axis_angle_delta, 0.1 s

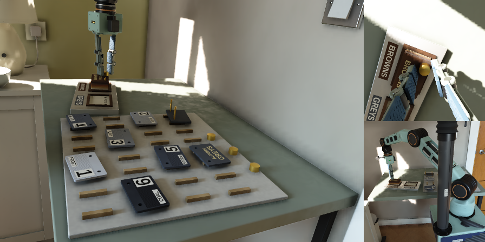R 508 419 76, 1 0 -100, 94 34 1, 29. Base. Camera 195 -588 319, 50 78 -37, 86 -50 11

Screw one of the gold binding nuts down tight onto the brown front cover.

position: 0.0 0.0 0.0; rotation: 0.00 0.00 1.00 29.8
